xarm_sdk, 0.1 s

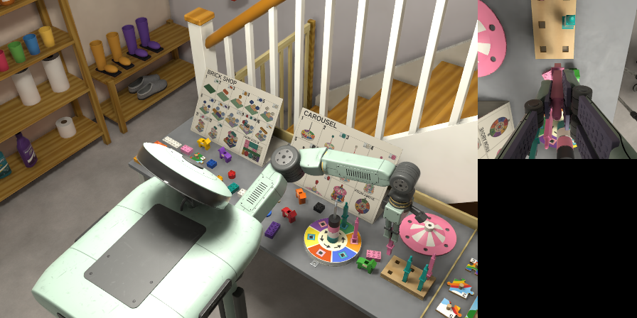R 596 -405 191, 1 -1 -100, -99 11 -1, 11. Base. Camera -459 -635 1448, 59 45 -67, 56 -82 -6
arm.set_servo_cartesian([596.2, -405.0, 191.4, -179.4, -0.2, -96.5])
arm.set_gripper_position(77)
base.move(0.0, 0.0, 0.0)

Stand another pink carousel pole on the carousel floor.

arm.set_servo_cartesian([577.8, -350.9, 194.3, -180.0, 0.1, -96.4])
arm.set_gripper_position(0)
